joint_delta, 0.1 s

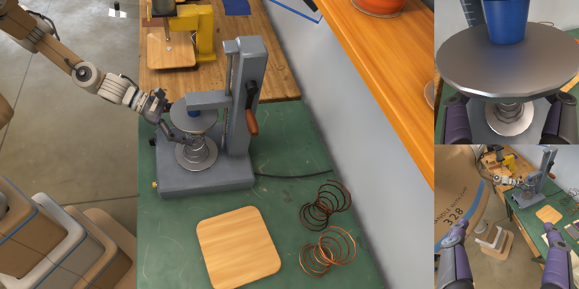R joints 117 32 -77 86 -74 60 159, 326 -77 613, -31 70 -64, 94 31 -12, 126, tips 0 -74 146, 0 74 147. L joints -45 20 13 117 14 -17 120, 301 507 188, 84 36 -41, 39 -92 0, 79, tips 0 51 146, 0 -45 147. Torso joints 730. Camera 635 143 825, -32 47 -83, 80 60 3

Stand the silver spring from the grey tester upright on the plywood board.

L500500500500500500500486t500490500i500505500
